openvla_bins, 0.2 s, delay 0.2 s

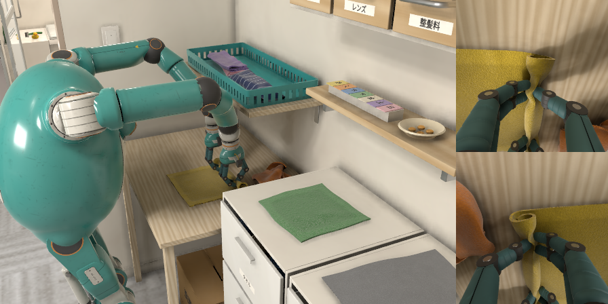R 26 105 1716, 11 85 51, -92 28 -28, 3, tips 0 -9 142, 12 10 144, -12 11 144. L -29 52 1829, 14 89 43, 91 -28 30, 5, tips 0 10 142, 12 -10 144, -12 -14 145. Base. Camera 868, -3 -90 -43

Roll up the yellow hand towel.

128 128 128 128 128 128 0 128 129 129 128 127 129 128 127 129 127 128 128 128 128 128 0 128 127 127 128 130 128 128 130 128 128 128 128
